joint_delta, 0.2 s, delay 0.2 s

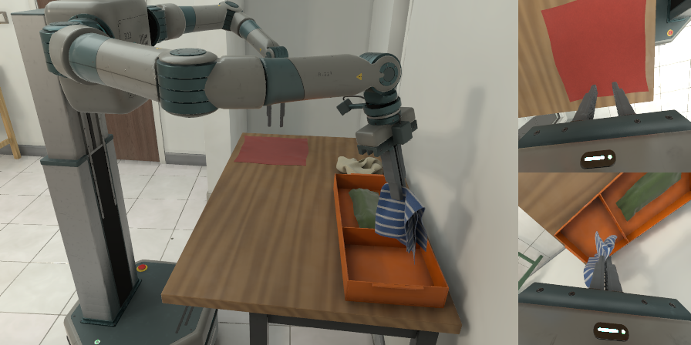R joints 89 38 -90 66 81 -74 72, 822 -353 209, 30 0 -96, 66 72 20, 3. L joints 91 68 -113 117 -98 68 -40, 487 389 81, 0 -5 -100, -100 0 0, 36. Torso joints 771. Base. Camera 639 -1117 625, -13 88 -45, 99 14 -1

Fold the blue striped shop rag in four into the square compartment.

R482514513537454541693497 B500500500
